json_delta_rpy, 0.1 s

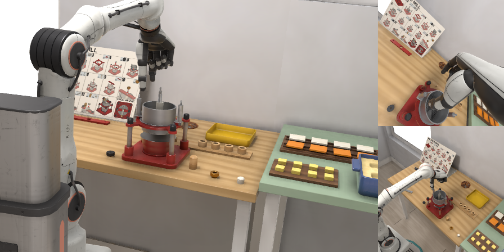R 606 -86 247, 3 -2 -100, 100 -2 3, 69, tips 22 4 177, 21 126 178, 9 62 105, -14 57 94, -31 56 84. Base. Camera -944 -441 596, 95 13 -30, 16 -98 8

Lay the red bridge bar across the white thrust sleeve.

{"arm": {"position": {"x": 13.0, "y": 16.6, "z": -7.7}, "rotation": {"roll": 0.7, "pitch": -0.5, "yaw": -0.3}, "grip": 0.39, "thumb": {"thumb_x": 0.0, "thumb_y": 1.9, "thumb_z": 0.1}, "index": {"index_x": 0.0, "index_y": -3.4, "index_z": 0.1}}}
